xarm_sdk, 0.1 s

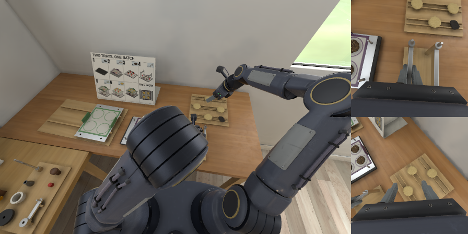R 590 -212 174, 32 38 -87, 76 -65 0, 65. L 389 -92 75, 45 -9 -89, -18 -98 0, 11. Base. Camera 47 -3 718, 60 -1 -80, -1 -100 0
right.set_servo_cartesian([589.7, -211.6, 174.1, -179.8, -29.7, 49.4])
right.set_gripper_position(498)
left.set_servo_cartesian([388.8, -91.9, 74.8, 179.9, -27.5, -10.5])
left.set_gripper_position(88)
base.move(0.0, 0.0, 0.0)

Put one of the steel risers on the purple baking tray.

left.set_servo_cartesian([388.9, -91.0, 89.0, 179.9, -27.6, -10.5])
left.set_gripper_position(3)
base.move(0.1, -0.1, 0.0)
